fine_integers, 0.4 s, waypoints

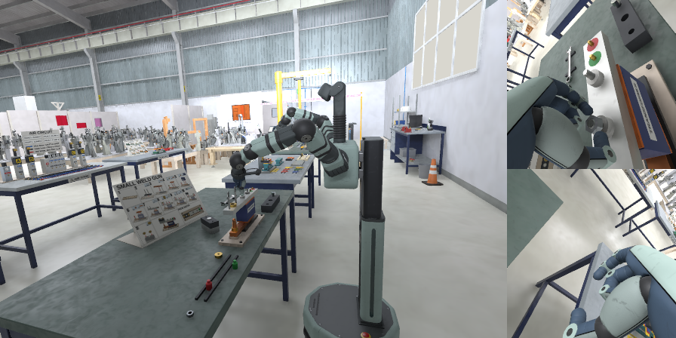R 509 -408 314, 0 0 -100, 98 -20 0, 26, tips 13 13 91, 13 66 91, 5 37 62, -8 34 55. L 480 351 170, 1 0 -100, -38 92 0, 14, tips 14 -21 90, 14 -58 92, 5 -36 62, -9 -34 55. Base. Camera 51 1452 518, 31 -93 -19, -95 -31 -6
50911,-40797,31429,24283,19871,16,2576,1309,1282,9062,1320,6576,9108,515,3660,6210,-840,3376,5545,48002,35142,16982,-6142,30718,-46,1376,1361,-2091,9028,1408,-5814,9154,529,-3640,6209,-866,-3367,5501,0,0,0

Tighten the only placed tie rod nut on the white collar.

50908,-40760,31457,24287,19874,20,2591,1266,1247,9064,1306,6579,9101,516,3704,6201,-839,3376,5556,48022,35165,16971,-18523,25320,-136,1407,1365,-1996,9027,1388,-5877,9148,530,-3643,6221,-867,-3367,5512,5,2,2
